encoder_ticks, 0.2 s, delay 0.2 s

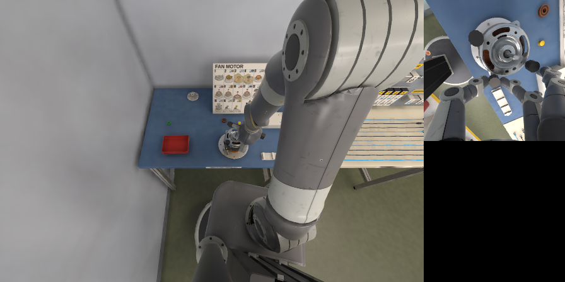R joints -31 18 -15 142 3 16 19, 415 86 138, 13 -2 -99, 96 -23 14, 20, tips 0 -23 175, 30 101 173, 0 21 178, -30 100 174. Torso joints 873. Base. Camera 1 171 873, 46 10 -88, 21 -98 0
1699,2257,1872,3659,2081,2228,2261,20,0,-23,175,30,101,173,0,21,178,-30,100,174,873,0,0,2048

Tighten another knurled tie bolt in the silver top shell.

1781,2311,1864,3564,2241,2448,2391,5,0,-18,174,30,101,173,0,15,176,-30,100,174,873,0,0,2048
